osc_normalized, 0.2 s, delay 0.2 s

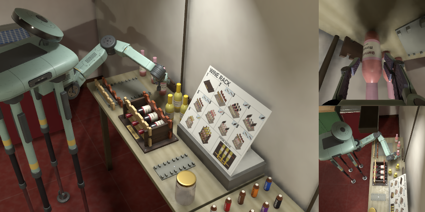R 738 -290 100, 61 36 -71, -50 86 0, 64. Base. Camera -630 -1403 1238, 61 51 -60, 65 -76 1

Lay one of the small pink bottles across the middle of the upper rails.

[0.013, 0.007, -0.017, 0.000, 0.000, 0.000, -0.01, 0.000, 0.000, 0.000]
